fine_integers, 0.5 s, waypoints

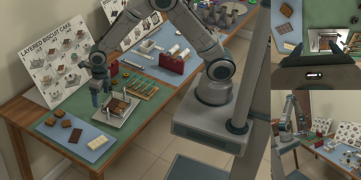R 498 201 918, 0 1 -100, 5 -100 -1, 92. Base. Camera -145 1244 1982, 32 -70 -64, -91 -42 1
49791,20104,91784,-31332,-715,-8,9179,0,0,0

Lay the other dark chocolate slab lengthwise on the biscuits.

53053,33122,88583,-31222,-3082,-8,9179,9,0,-4
